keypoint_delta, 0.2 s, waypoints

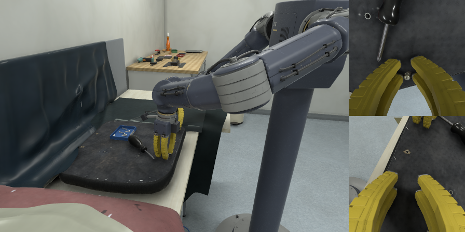R -3 468 954, 2 64 -77, -100 -2 -4, 31. L -33 480 758, -5 100 2, 41 1 91, 15. Camera 563, 0 39 92, 100 -1 0

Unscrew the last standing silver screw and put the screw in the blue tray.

R500506500497499500506500500 L506501503525499484493499536
